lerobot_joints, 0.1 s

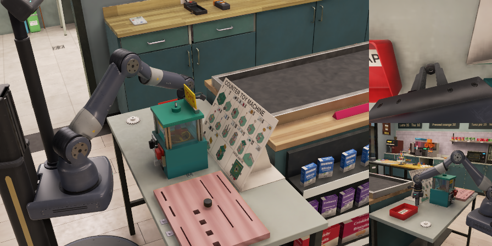R joints -35 55 63 0 62 5, 522 324 795, 0 0 -100, 51 -86 0, 23. Torso joints 416. Base. Camera 376 -1390 1805, 7 87 -50, 99 -12 -7
{"j1.pos": -35.0, "j2.pos": 55.0, "j3.pos": 63.3, "j4.pos": -0.2, "j5.pos": 61.7, "j6.pos": 4.7, "grip.pos": 21, "t1.pos": 416.3, "forward.pos": 0.0, "left.pos": 0.0, "turn_left.pos": 0.0}

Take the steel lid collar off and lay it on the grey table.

{"j1.pos": -35.1, "j2.pos": 55.1, "j3.pos": 63.3, "j4.pos": -0.2, "j5.pos": 61.7, "j6.pos": 4.7, "grip.pos": 36, "t1.pos": 416.2, "forward.pos": 0.1, "left.pos": 0.1, "turn_left.pos": 0.0}
